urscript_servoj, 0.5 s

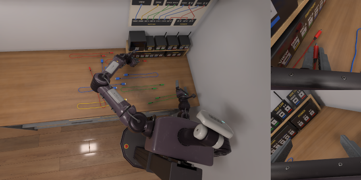R joints -17 17 -32 120 30 -24 34, 508 -102 89, 96 10 -27, -6 -84 -53, 110. L joints 89 59 -119 76 -13 27 73, 642 302 58, 49 -57 -66, -76 -65 -1, 11. Torso joints 642. Base. Camera -25 309 1149, 34 -4 -94, 22 -97 12
servoj([-0.2928, 0.2892, -0.5661, 2.1009, 0.5225, -0.4216, 0.5880]) # right
rq_move(0) # right
servoj([1.5492, 1.0365, -2.0854, 1.3266, -0.2352, 0.4666, 1.2783]) # left
rq_move(230) # left
set_torso([0.642])
set_base([0.000, 0.000, 0.0000])

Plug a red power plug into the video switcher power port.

servoj([-0.2912, 0.2887, -0.5655, 2.0993, 0.5216, -0.4229, 0.5890]) # right
servoj([1.4540, 1.1382, -1.9801, 1.7071, -0.0868, -0.0816, 1.4784]) # left
rq_move(255) # left
